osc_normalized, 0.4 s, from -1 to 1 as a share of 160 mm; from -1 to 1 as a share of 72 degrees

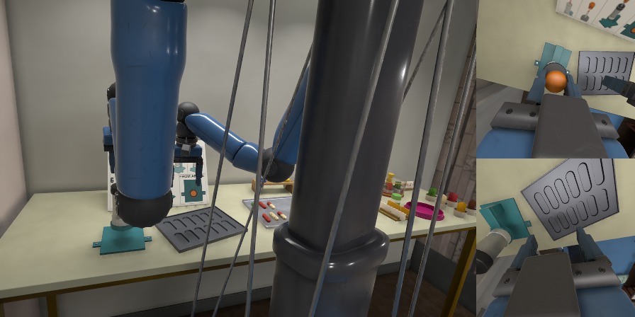R 482 -22 963, 1 0 -100, -25 -97 0, 78. L 501 169 1029, 35 -4 -94, -11 -99 0, 37. Base. Camera -337 355 1298, 79 -56 -26, -56 -83 9

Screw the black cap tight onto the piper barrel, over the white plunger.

[0.000, 0.000, 0.000, 0.000, 0.000, 0.000, -0.65, -0.001, -0.002, -0.047, 0.000, 0.000, 0.000, 0.99, 0.000, 0.000, 0.000]
